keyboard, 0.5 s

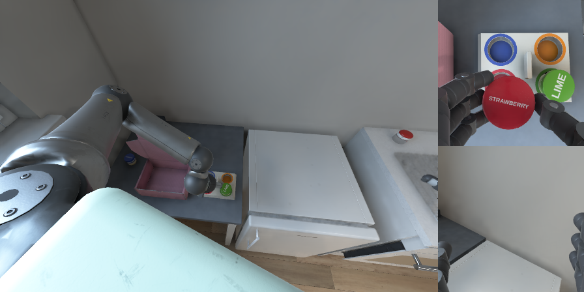R 536 322 193, -38 7 92, 89 -24 38, 126, tips 0 -75 145, 23 74 147, 0 74 147, -23 74 147. L -47 685 324, 10 91 41, 98 -1 -21, 46, tips 0 31 144, 23 -27 146, 0 -33 146, -23 -26 146. Base. Head 26 52. Camera 786, 0 79 61, 100 0 0

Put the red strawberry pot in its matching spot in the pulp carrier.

L> a22 f1 s39 e4 x15
